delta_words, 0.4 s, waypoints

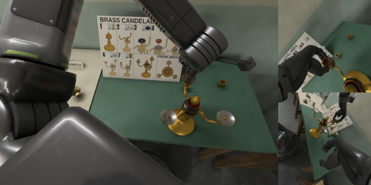R 408 387 61, 0 100 0, -68 0 74, 34, tips 14 23 124, 24 71 125, 7 71 125, -10 40 66, -21 39 59. L 174 392 317, 0 100 0, -35 0 -94, 24, tips 14 -28 124, 24 -68 125, 6 -65 124, -10 -43 56, -22 -42 51. Base. Head 35 57. Camera 610, -2 85 52, 100 2 0

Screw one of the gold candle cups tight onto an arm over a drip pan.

R right 0 close 1t500500500i499500500m500500500r500500500l500500500 L right 2 down 1 near 2 ccw 53 close 4t501497501i499505500m501499501r500503511l501503509 B500500500
